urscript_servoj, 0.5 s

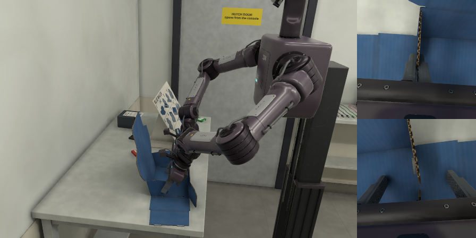R joints 65 33 -111 93 -36 -43 135, 477 -117 18, 44 0 -90, 1 -100 0, 108. L joints 53 38 -93 96 -40 -51 126, 478 118 39, 46 1 -89, 2 -100 0, 2. Torso joints 893. Base. Camera 408 1116 742, 2 -93 -37, -100 -4 3
servoj([1.1283, 0.5833, -1.9299, 1.6217, -0.6326, -0.7458, 2.3604]) # right
rq_move(5) # right
servoj([0.9204, 0.6652, -1.6151, 1.6834, -0.6968, -0.8892, 2.1941]) # left
rq_move(249) # left
set_torso([0.893])
set_base([0.000, 0.000, 0.0000])

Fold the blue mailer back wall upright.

servoj([1.1139, 0.5754, -1.9449, 1.6034, -0.6012, -0.7476, 2.3534]) # right
servoj([0.9048, 0.6536, -1.6171, 1.6617, -0.6951, -0.8853, 2.1958]) # left
rq_move(254) # left
set_torso([0.892])
set_base([0.000, 0.000, -0.0005])
